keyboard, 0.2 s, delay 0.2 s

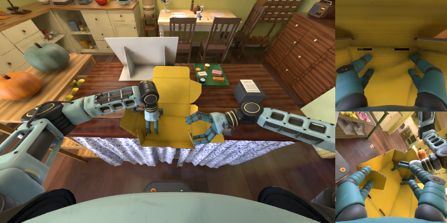R 103 419 213, -92 37 -13, -38 -75 54, 82, tips 18 -50 131, 19 48 131, -19 48 131, -19 -49 131. L -69 508 298, 0 100 1, 6 -1 100, 80, tips 19 48 132, 19 -48 131, -19 -48 131, -19 48 132. Base. Head -1 54. Camera 1424, 0 81 59, 100 0 0

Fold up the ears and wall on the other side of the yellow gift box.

R> a2 x2 thumb 1 0 0 ring 0 -1 0 L> x2
